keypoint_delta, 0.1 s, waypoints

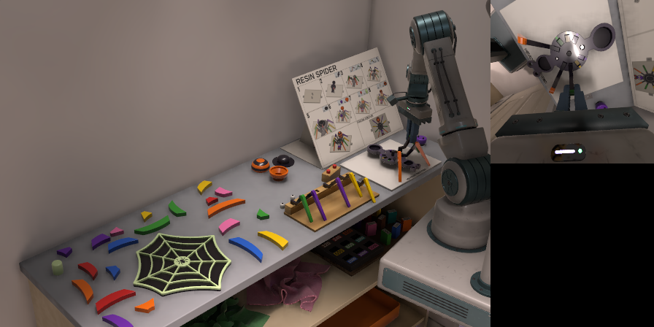R 530 1022 1951, 1 100 0, -40 0 91, 8. Base. Camera 1108, 0 50 87, 100 0 0

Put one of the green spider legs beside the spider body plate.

R501510500497500507503500493 B500500500
